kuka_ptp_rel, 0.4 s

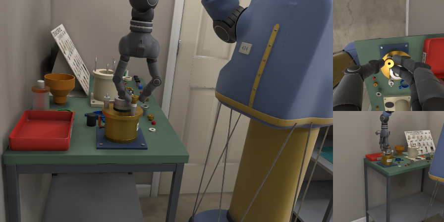R joints 137 7 -134 114 -40 30 -142, 653 32 161, -1 0 -100, 90 -44 -1, 17, tips 0 -21 176, 15 19 178, -15 19 177. Torso joints 625. Camera 1015 742 400, -53 -78 -33, -85 52 13

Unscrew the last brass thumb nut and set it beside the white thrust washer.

PTP_REL {A1 -3.29, A2 2.55, A3 4.85, A4 -0.61, A5 -6.74, A6 -1.28, A7 40.09}
GRIP(27.9)
SET_thumb({thumb_x 0.0, thumb_y -3.9, thumb_z 0.1})
SET_index({index_x 0.0, index_y 4.0, index_z -0.1})
SET_middle({middle_x 0.0, middle_y 3.3, middle_z -0.2})
SET_torso({t1 -1.4})
